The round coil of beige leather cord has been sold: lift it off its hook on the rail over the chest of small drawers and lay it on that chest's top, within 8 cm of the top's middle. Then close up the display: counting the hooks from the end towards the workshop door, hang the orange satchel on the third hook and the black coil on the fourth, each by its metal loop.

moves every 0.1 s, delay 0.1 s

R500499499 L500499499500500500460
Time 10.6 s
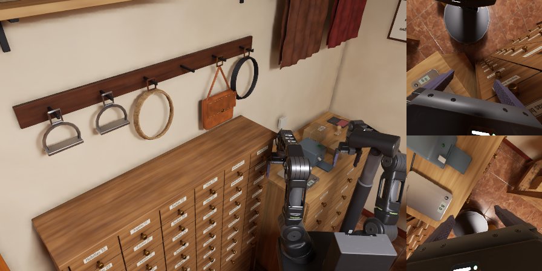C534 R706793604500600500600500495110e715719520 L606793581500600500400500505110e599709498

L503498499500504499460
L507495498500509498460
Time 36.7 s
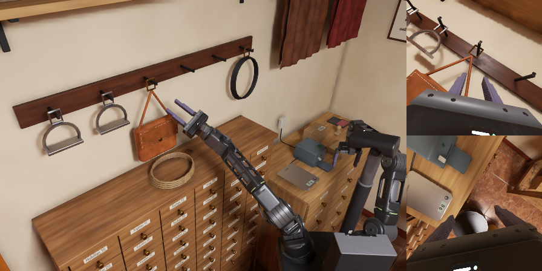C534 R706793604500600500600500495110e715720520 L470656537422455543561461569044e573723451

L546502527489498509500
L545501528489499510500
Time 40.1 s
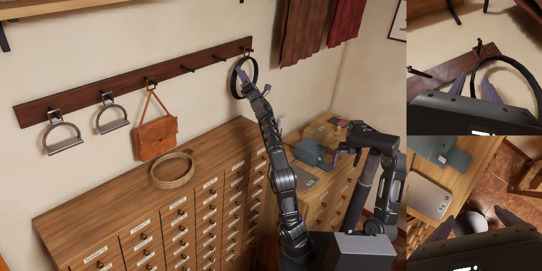C534 R706793605500600500600500495110e715720520 L545648619464455582553563557044e581711484

L494490513
L497494508
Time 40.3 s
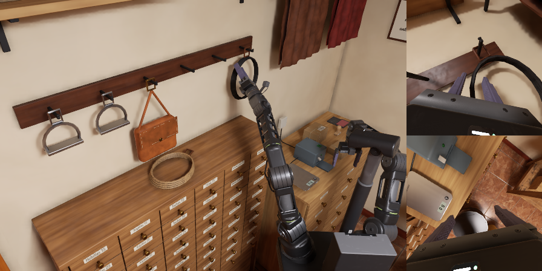C534 R706793604500600500600500495110e715719520 L544646622464455582553563558044e579711489

hold
hold
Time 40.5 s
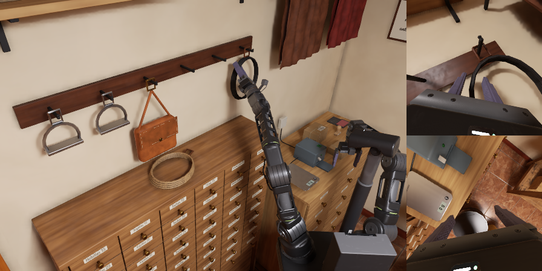C534 R706793605500600500600500495110e715719520 L543646624464455582553563558044e578712492

L501498498500500500460
L500499499500500500460
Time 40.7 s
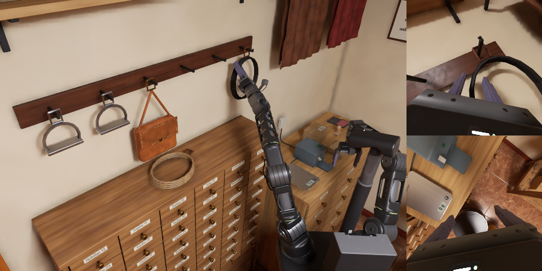C534 R706793604500600500600500495110e715719520 L543645624464455582552563558044e578712492

L500499499500500500460
hold
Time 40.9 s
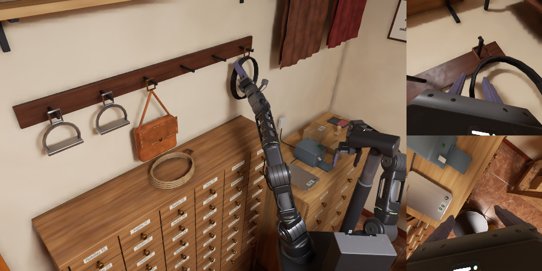C534 R706793604500600500600500495110e715719520 L543645624464455582553563558043e578712492

L501499498500500500462
hold
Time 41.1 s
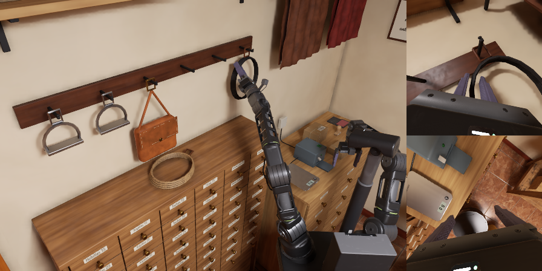C534 R706793604500600500600500495110e715720520 L543645624464455582553563557020e578712492

hold
hold
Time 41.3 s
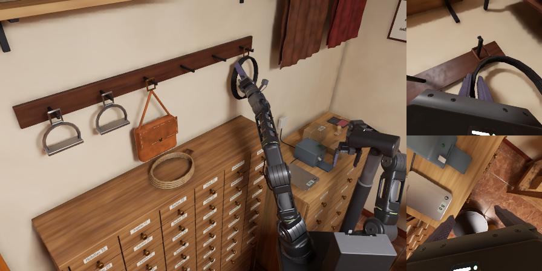C534 R706793604500600500600500495110e715720520 L543645624464455582553563557017e578712492

hold
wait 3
L501498497
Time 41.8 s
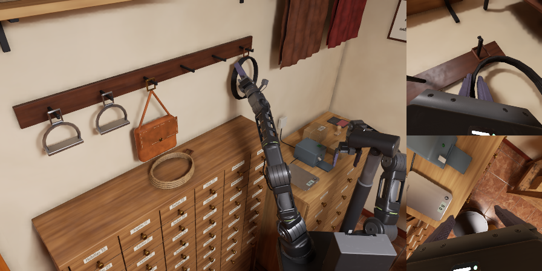C534 R706793604500600500600500495110e715719520 L543645624464455582552563557017e578712492

hold
hold
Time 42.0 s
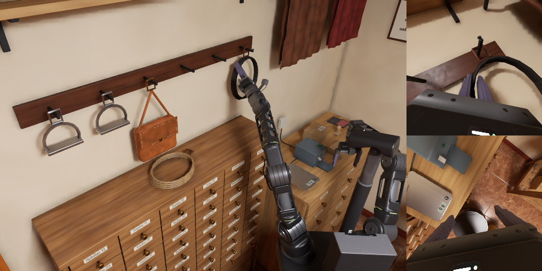C534 R706793605500600500600500495110e715719520 L543645624464456582552563557017e578712492

hold
L502490497
L504484494
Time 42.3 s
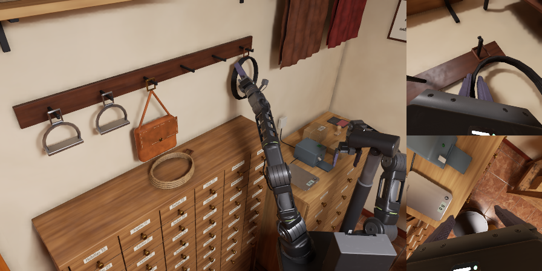C534 R706793604500600500600500495110e715719520 L543645624464456582552563557017e578712492

L508486488
L513492484502500499500
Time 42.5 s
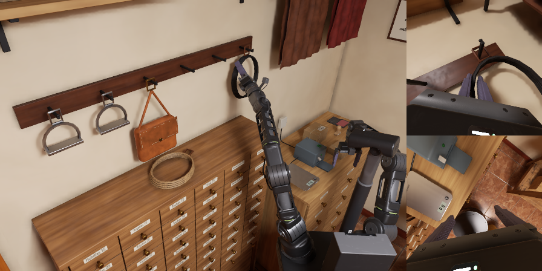C534 R706793605500600500600500495110e715719520 L544643623464456582552564557017e578712492

L519495478
L522497472
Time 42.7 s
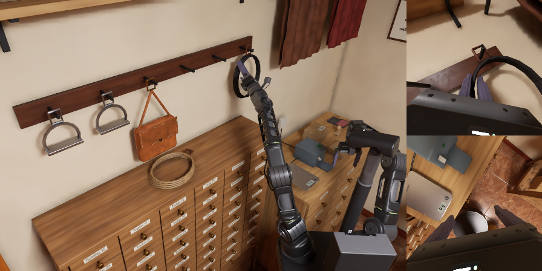C534 R706793604500600500600500495110e715719520 L546641620464456582552563557017e579711490

L518498463
L508498456
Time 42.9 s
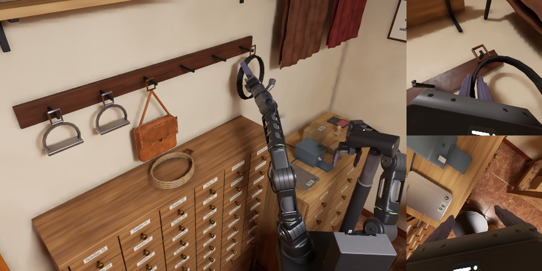C534 R706793605500600500600500495110e715719520 L551641615464455582552563557017e582710483

L488497455501500500500
L469497459
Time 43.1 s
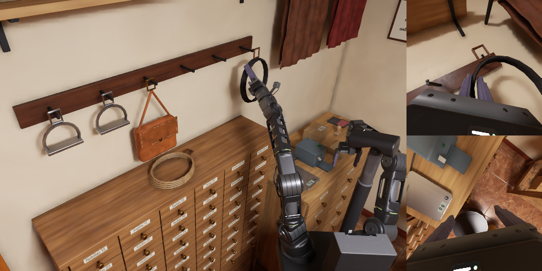C534 R706793604500600500600500495110e715720520 L553641603465455582553563557017e588711470

L459498463
L457498464
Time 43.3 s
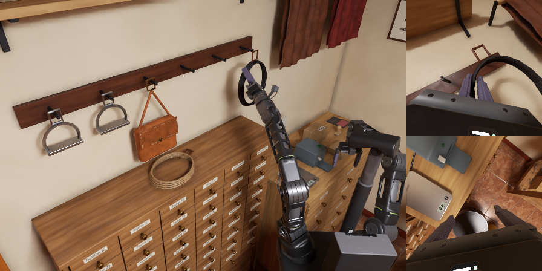C534 R707793604500600500600500495110e715720520 L548641596465455582552564557017e588712467

L457497463502500500500
L458497463
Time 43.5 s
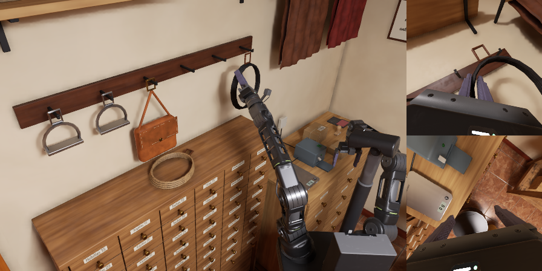C534 R706793605500600500600500495110e715720520 L538641588465455582552564557017e586714462

L457498464501500500500
L458498464
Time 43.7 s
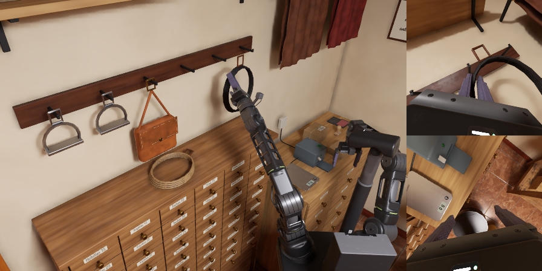C534 R706793604500600500600500495110e715720521 L529641580466455582552564557017e581717458

L459497463
L459497463502500500500
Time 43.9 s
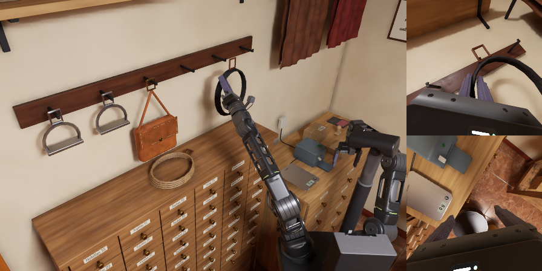C534 R706793604500600500600500495110e715720521 L517641571466455583552564556017e577720454

L459497463
L458497465
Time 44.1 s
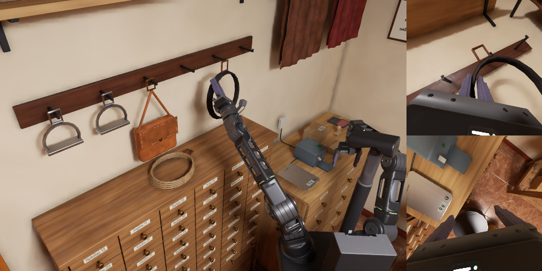C534 R706793604500600500600500495110e715720521 L510641565467455583552564556017e575721453

L458496469
L459497475
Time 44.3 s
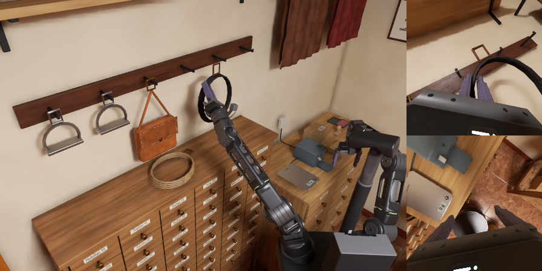C534 R706793604500600500600500495110e715720520 L498641555467454583552564556017e571723454

L464498483
L471497488
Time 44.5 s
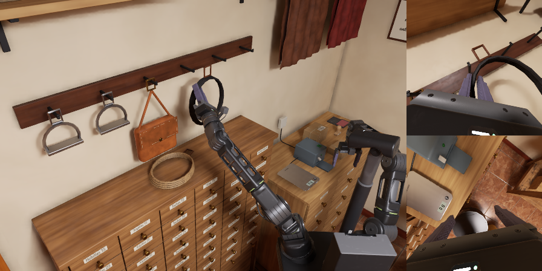C534 R706793604500600500600500495110e715720520 L491641551467455583552565556017e569723455

L484497493
hold
